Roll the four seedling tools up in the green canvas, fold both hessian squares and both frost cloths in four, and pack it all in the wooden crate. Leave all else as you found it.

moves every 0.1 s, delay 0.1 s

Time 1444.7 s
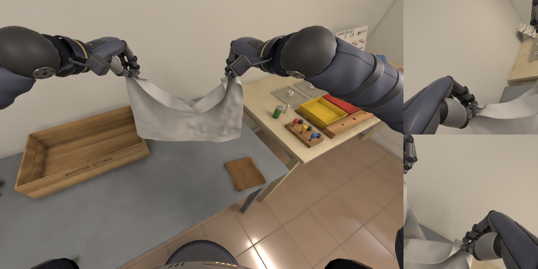C550 R522556360482588543467453582000t515539625i523551626m503550626r488547622l473549609e613552301 L452556360515588544471547417000t515456622i522445625m504445624r487449622l472447610e373554279 E500550

hold
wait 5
R511500500500503500500 L489500500500498500500
R522500500500505500500 L478500500500497500500
R526499499500505500500 L475499499500497500500
R524499498500504500500 L477499498500496500500
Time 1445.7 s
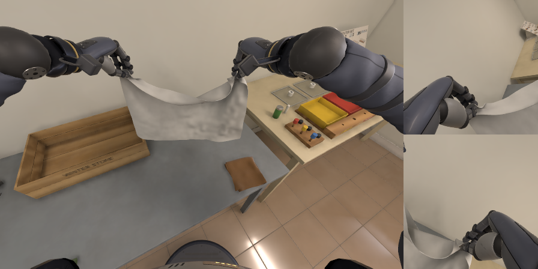C550 R528556360484588544471453583000t515539625i523551626m503550626r488547622l473549609e616553298 L446556360514588545473547416000t515456622i522445625m504445624r487449622l472447610e371553275 E500550

R515500499 L486500499
L495500500
hold
hold
hold
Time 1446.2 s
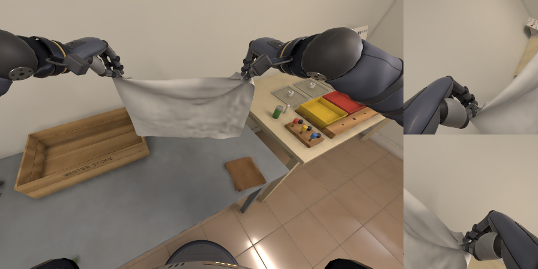C550 R533556360485588544473453584000t515539625i523551626m503550626r488547622l473549609e620553294 L441556360513588545476547415000t515456622i522445625m504445624r487449622l472447610e369553270 E500550

hold
hold
hold
hold
hold
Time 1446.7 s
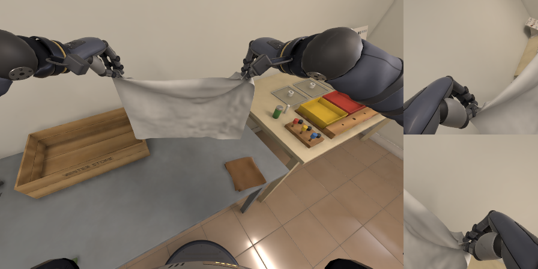C550 R533556360485588545473453584000t515539625i523551626m503550626r488547622l473549609e620553294 L441556360513588545476547415000t515456622i522445625m504445624r487449622l472447610e369553270 E500550

hold
hold
hold
hold
hold
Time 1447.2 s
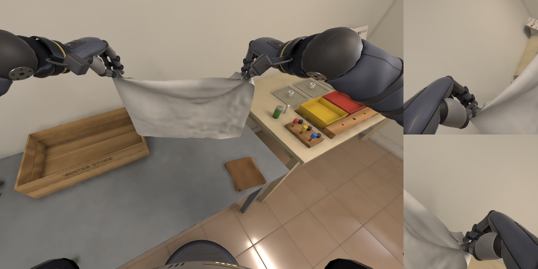C550 R533556360485588545473453584000t515539625i523551626m503550626r488547622l473549609e620553294 L441556360513588545476547415000t515456622i522445625m504445624r487449622l472447610e369553270 E500550

hold
hold
hold
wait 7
B500500499
B500500493
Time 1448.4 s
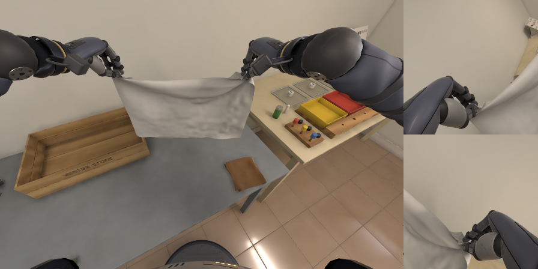C550 R533556360485588545473453584000t515539625i523551626m503550626r488547622l473549609e620553294 L441556360513588545476547415000t515456622i522445625m504445624r487449622l472447610e369553270 E500550

B500500483
B500500472
R503500500500501500500 L502499500 B500500463
L503499501 B500500454
B500500447
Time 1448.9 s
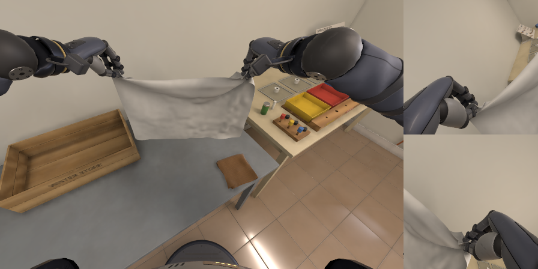C550 R534556360486588545473453584000t515539625i523551626m503550626r488547622l473549609e619553296 L441556360513588545476547415000t515456622i522445625m504445624r487449622l472447610e368553268 E500550

L501500500 B500500440
R501499499 B500500434
B500500429
B500500425
B500500423
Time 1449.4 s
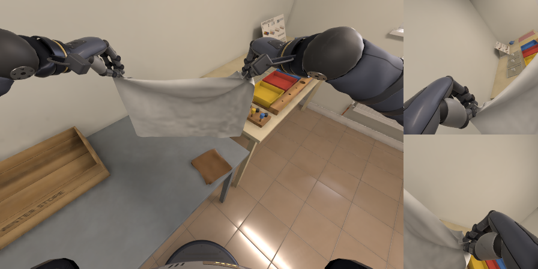C550 R534556360486588545473453584000t515539625i523551626m503550626r488547622l473549609e620553294 L441556360513588545476547415000t515456622i522445625m504445624r487449622l472447610e369553271 E500550

B500500422
L501499499 B500500422
B500500423
B500500425
L500500500 B500500429
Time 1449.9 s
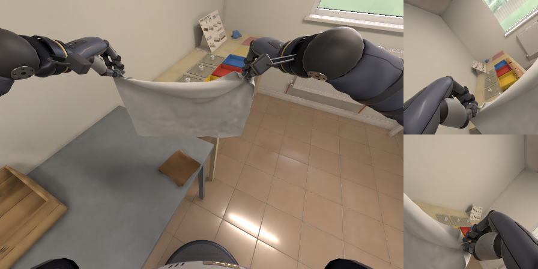C550 R534556360486588545473453584000t515539625i523551626m503550626r488547622l473549609e620553294 L441556360513588545476547415000t515456622i522446625m504445624r487449622l472447610e369553271 E500550

B500500435
L499500499 B500500441
B500500448
B500500456
R499500500 B500500466
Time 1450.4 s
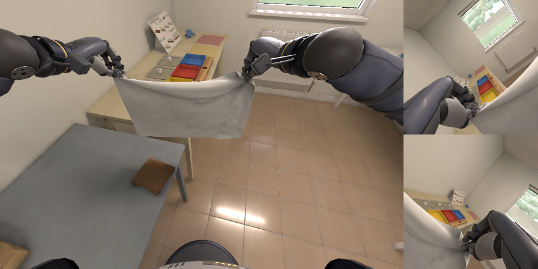C550 R534556360486588545473453584000t515540625i523551626m503550626r488547622l473549609e619553296 L441556360513588545476547415000t515456622i522446625m504445624r487449622l472447610e368553269 E500550

R498500500 L498500499 B500500475
B500500484
B499500493
B492500496
B480500492
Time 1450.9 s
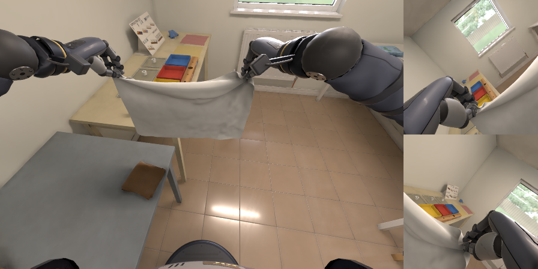C550 R534556360486589544473453584000t515540625i523551626m503550626r488547622l473549609e620553293 L441556359513589545476546415000t515456622i522446625m504445624r487449622l472447610e369553269 E500550

R500498496 B467500486
B455501480
B447501476
L501497496501500500500 B442501474
B441501474
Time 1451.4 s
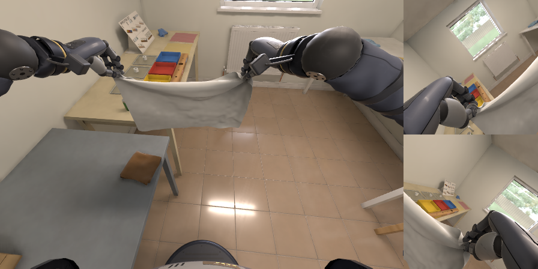C550 R533556360486588545473453584000t515540625i523551626m503550626r488547622l473549609e619553295 L441556360513588545476547415000t515456622i522446625m504445624r487449622l472447610e368553271 E500550

B444501475
L499501501 B450501478
B459501482
L499501502 B471500487
B485500495
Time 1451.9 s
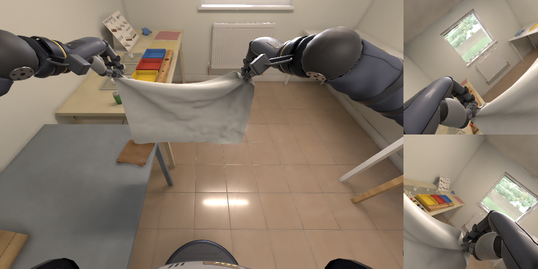C550 R533555360486588545474453584000t515540625i523551626m503550626r488547622l473549609e619553296 L441555360513588546476548415000t515456622i522446625m504445624r487449622l472447610e368553272 E500550

B496500502
B499500513
B497500526
R498499498 L499499497 B494500538
B492500548
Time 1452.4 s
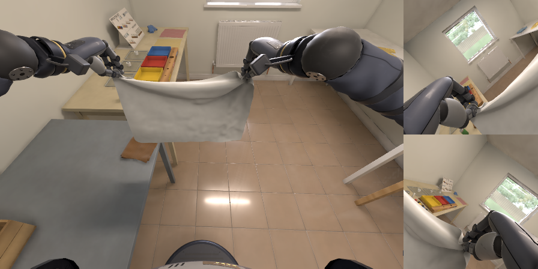C550 R533556360486589544473453584000t515540625i523551626m503550626r488547622l473549609e619553293 L441556359513588545476547415000t515456622i522446625m504445624r487449622l472447610e368553269 E500550

L497498495 B491500557
R499499500 B490500564
R499501503500499500500 B489499570
B488499573
B488499574
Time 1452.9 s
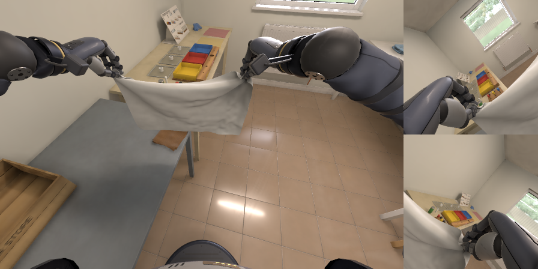C550 R533556360485588544473453584000t515540625i523551626m503550626r488547622l473549609e619553294 L440556359513588545476547415000t515456622i522446625m504445624r487449622l472447610e368553269 E500550

B488499574
B488499572
B489499567
R502500500 B490499560
B492500552
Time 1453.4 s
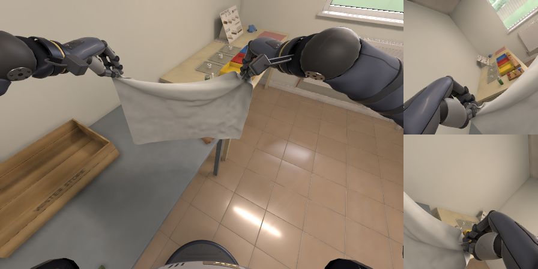C550 R533556360486588545473453584000t515540625i523551626m503550626r488547622l473549609e621553293 L440556359513588545476547415000t515456622i522446625m504445624r487449622l472447610e370553274 E500550

B493500542
B495500531
R502500500 L502500501 B497500519
B499500508
R503501501500501500500
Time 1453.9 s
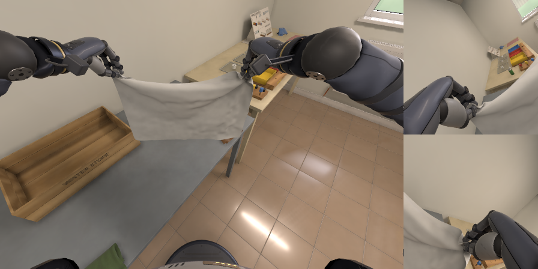C550 R533556360486588545473453584000t515540625i523551626m503550626r488547622l473549609e620553295 L441556360513588545476547415000t515456622i522446625m504445624r487449622l472447610e369553270 E500550

L502500501
hold
R499499499
hold
hold
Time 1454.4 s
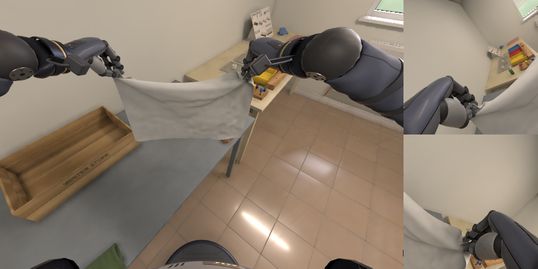C550 R534556360486588545473453584000t515540625i523551626m503550626r488547622l473549609e620553294 L441556360513588545476547415000t515456622i522446625m504445624r487449622l472447610e369553270 E500550

hold
hold
hold
hold
hold
